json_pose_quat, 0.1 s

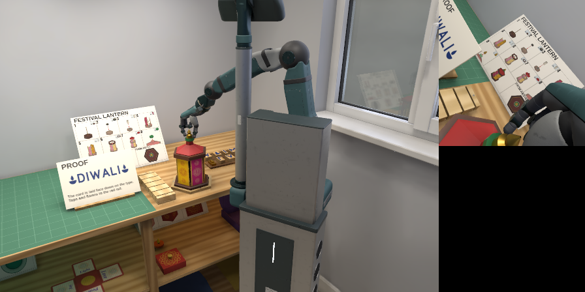R 65 498 237, 0 4 -100, 4 100 4, 16, tips 11 25 124, 19 69 125, 7 45 69. Base. Camera -1044 -347 729, 79 49 -37, 53 -85 -1
{"arm": {"position": [0.065, 0.498, 0.237], "rotation": [0.001, 0.020, 1.000, 0.021], "gripper": 0.016, "thumb": [0.011, 0.025, 0.124], "index": [0.019, 0.069, 0.125], "middle": [0.007, 0.045, 0.069]}, "base": [0.000, 0.000, 0.000]}

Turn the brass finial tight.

{"arm": {"rotation": [0.000, 0.020, 1.000, 0.021], "gripper": 0.007, "thumb": [-0.002, 0.032, 0.124], "index": [0.032, 0.062, 0.125]}}
